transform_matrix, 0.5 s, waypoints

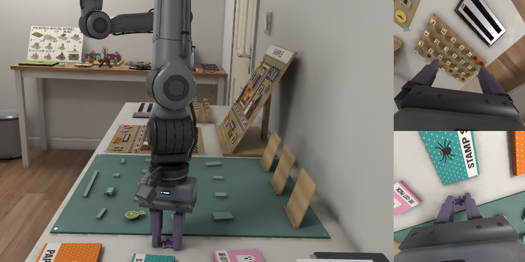R -84 -613 812, 0 0 -100, -75 66 0, 29. L 430 259 993, 0 0 -100, 0 100 0, 94. Base. Camera -387 -1173 1214, 52 81 -29, 85 -53 4
right matrix: -0.662 -0.749 -0.002 -0.084 -0.749 0.662 0.001 -0.613 0.001 0.002 -1.000 0.812; gripper: 0.029
left matrix: -1.000 0.000 0.000 0.430 0.000 1.000 0.000 0.259 0.000 0.000 -1.000 0.993; gripper: 0.094
base: 0.000 0.000 0.000

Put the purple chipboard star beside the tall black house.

right matrix: -0.662 -0.749 -0.003 -0.084 -0.749 0.662 0.001 -0.613 0.001 0.002 -1.000 0.841; gripper: 0.025
